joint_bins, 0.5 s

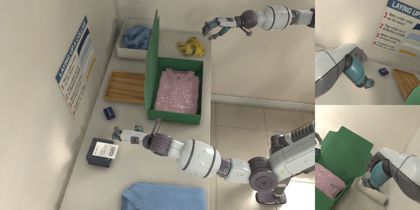R joints -6 64 23 121 50 -13 17, 648 -458 253, 69 18 -70, 68 18 71, 35, tips 21 30 153, 30 85 154, 6 86 155. L joints 67 20 -19 65 47 -43 38, 1020 195 158, 33 -69 -64, -93 -36 -10, 75, tips 21 -10 153, 30 -106 155, 6 -105 155. Torso joints 485. Base. Camera 783 872 1290, 8 -60 -80, -99 -13 0

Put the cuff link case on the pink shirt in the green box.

130 129 125 127 128 128 128 77 128 128 128 128 128 128 128 128 128 129 127 128 125 129 129 127 161 128 128 128 128 128 128 128 128 128 128 174 128 128
